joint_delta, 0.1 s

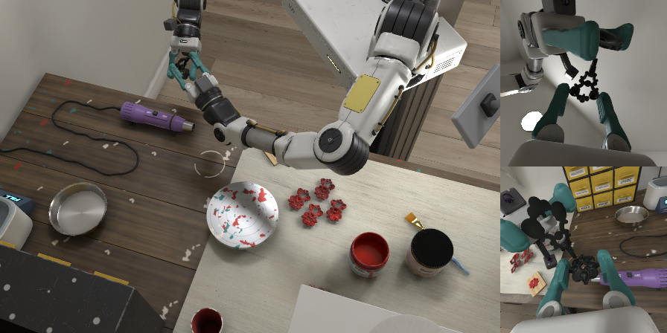R joints 47 59 26 119 -92 -47 6, 460 -141 200, 53 76 -37, 82 -57 0, 40. L joints 38 108 62 94 50 48 18, 455 -110 268, 16 -92 35, 99 17 0, 41. Torso joints 765. Camera 635 724 1256, -17 -45 -88, -89 45 -6

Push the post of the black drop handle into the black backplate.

R500500500500500500500490 L499452516545507377522494
